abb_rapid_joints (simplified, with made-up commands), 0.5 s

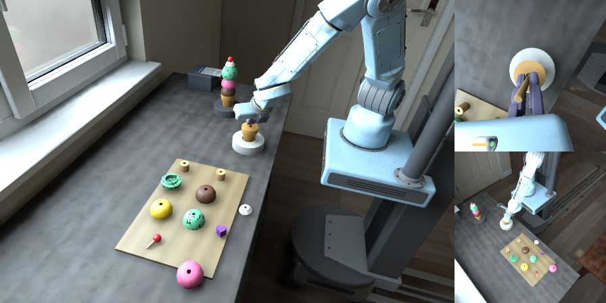R joints -64 33 -37 128 -32 28 -78, 440 143 865, 29 -40 -87, -82 -57 -1, 7. Torso joints 460. Camera 302 1021 1398, 19 -78 -60, -96 -28 6
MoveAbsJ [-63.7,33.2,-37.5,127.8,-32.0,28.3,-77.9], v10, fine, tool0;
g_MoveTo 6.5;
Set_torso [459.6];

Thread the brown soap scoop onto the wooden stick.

MoveAbsJ [-64.3,33.3,-37.9,128.0,-32.5,28.7,-77.7], v10, fine, tool0;
g_MoveTo 22.6;
